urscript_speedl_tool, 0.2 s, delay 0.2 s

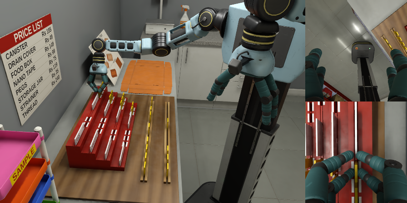R -253 599 1097, -2 92 -39, -100 0 5, 3, tips 19 -11 129, 19 8 128, -19 8 131, -19 -9 131. L 210 282 473, 0 100 0, -73 0 68, 112, tips 19 66 131, 19 -66 131, -19 -66 131, -19 66 131. Base. Camera 774, 2 51 86, 100 -4 0

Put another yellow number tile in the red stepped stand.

speedl(in_tool([0.000, -0.001, 0.001, 0.00, 0.00, 0.00]), a=5) # right
rq_move(255) # right
set_thumb([0.000, 0.014, -0.009]) # right
set_index([0.000, -0.020, -0.016]) # right
set_middle([0.000, -0.027, -0.021]) # right
set_ring([0.000, 0.025, -0.021]) # right
speedl(in_tool([0.000, 0.000, 0.000, 0.00, 0.00, 0.00]), a=5) # left
rq_move(0) # left
set_thumb([0.000, 0.000, 0.000]) # left
set_index([0.000, 0.000, 0.000]) # left
set_middle([0.000, 0.000, 0.000]) # left
set_ring([0.000, 0.000, 0.000]) # left
set_base([0.000, 0.000, 0.00])
